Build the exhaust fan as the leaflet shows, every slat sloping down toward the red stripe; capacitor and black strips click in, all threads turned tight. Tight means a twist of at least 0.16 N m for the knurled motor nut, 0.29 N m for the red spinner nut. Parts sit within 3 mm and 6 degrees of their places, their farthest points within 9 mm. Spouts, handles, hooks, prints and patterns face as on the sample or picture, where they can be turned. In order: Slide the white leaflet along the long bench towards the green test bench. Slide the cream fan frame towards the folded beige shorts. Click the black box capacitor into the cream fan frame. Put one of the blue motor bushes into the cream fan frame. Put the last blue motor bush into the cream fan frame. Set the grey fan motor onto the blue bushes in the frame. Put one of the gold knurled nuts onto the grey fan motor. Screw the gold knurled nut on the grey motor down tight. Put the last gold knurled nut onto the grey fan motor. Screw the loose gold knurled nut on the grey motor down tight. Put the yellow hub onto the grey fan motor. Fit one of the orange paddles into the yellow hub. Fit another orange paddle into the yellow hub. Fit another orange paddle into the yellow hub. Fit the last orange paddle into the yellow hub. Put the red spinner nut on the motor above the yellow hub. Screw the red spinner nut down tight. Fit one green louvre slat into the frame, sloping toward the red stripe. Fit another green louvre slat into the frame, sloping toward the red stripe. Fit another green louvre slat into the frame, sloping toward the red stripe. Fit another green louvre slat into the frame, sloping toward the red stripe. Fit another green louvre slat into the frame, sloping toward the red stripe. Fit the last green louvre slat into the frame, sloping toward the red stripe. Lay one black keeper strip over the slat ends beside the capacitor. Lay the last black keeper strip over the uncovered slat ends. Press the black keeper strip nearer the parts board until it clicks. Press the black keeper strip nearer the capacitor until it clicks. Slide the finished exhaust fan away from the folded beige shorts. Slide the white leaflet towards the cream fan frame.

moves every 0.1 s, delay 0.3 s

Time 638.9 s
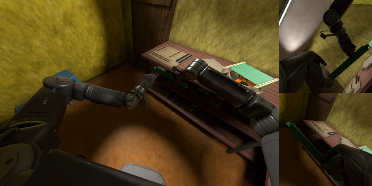C549 R555606364479597511544499590000t514536602i520547605m505545604r491536547l482535543e601572276 L522597358548539579461590479027t512488604i513433605m506464562r492466555l482467550e419574315 E514549

R493498501 L518504510510498495500
L511502505506499497500
hold
hold
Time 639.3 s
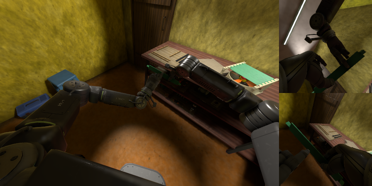C549 R547604367477597510539500592000t514536602i520547605m505545604r491536547l482535543e595571281 L530599364549522585470595493027t512488604i513433605m506464562r492466555l482467550e431581316 E514549

hold
hold
hold
hold
R501499498 L500500499
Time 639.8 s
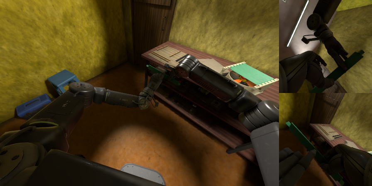C549 R546604367476597510539500592000t514536602i520547605m505545604r491536547l482535543e594571281 L532599365548518586471596496027t512488604i513433605m506464562r492466555l482467550e435583316 E514549

hold
hold
L500499499
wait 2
L502501504t500497500i500501500e506498502
L504503510499500500500t500492499i500506499m500500499r500500499l500500499e509498503
L506505514498501500500t500498500i500502500m500499500r499500500l500500501e512499503
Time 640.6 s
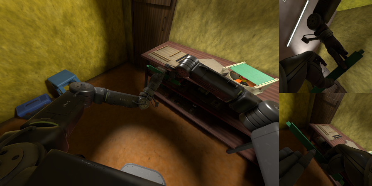C549 R547604367476597510539500592000t514536602i520547605m505545604r491536547l482535543e595571281 L532599365548518586471596496027t512488604i513433605m506464562r492466555l482467550e436584316 E514549

L507505516t500497500i500502500l500500501e513500502
L507504514t500502500i500499500m500500501r500500501
L506502512
L505501507t500502500
